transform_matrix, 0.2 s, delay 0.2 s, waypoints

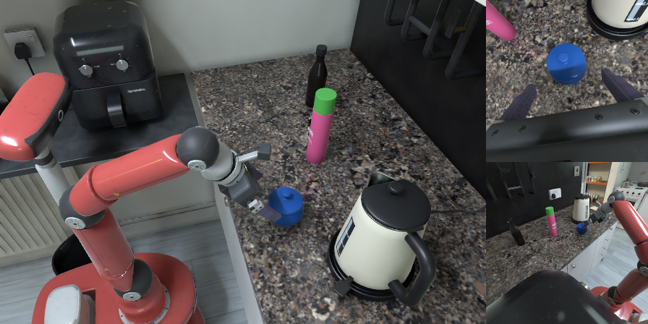R 429 -101 1014, 59 2 -81, 4 -100 0, 110. Camera 259 -597 1660, 16 67 -72, 97 -25 -1
matrix: 0.806 0.035 0.591 0.429 0.028 -0.999 0.022 -0.101 0.592 -0.001 -0.806 1.014; gripper: 0.110

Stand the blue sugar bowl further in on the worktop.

matrix: 0.806 0.035 0.591 0.442 0.028 -0.999 0.022 -0.101 0.592 -0.001 -0.806 0.997
